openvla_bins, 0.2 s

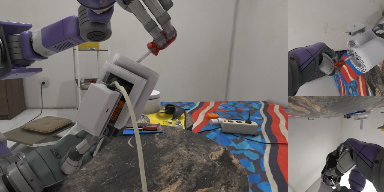R -62 53 364, 73 -67 -13, 22 4 98, 75, tips 23 4 124, 21 95 125, 4 94 125, -13 93 122. L 28 -103 346, 61 65 46, -23 -41 89, 19, tips 15 -30 124, 23 -64 125, 6 -64 125, -10 -43 55. Camera 375, 2 -97 -23

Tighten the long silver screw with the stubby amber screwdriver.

128 128 128 128 128 128 161 128 128 128 128 128 128 128 128 128 128 128 128 121 123 129 139 112 90 13 128 128 128 128 128 128 128 128 128 128 128 128
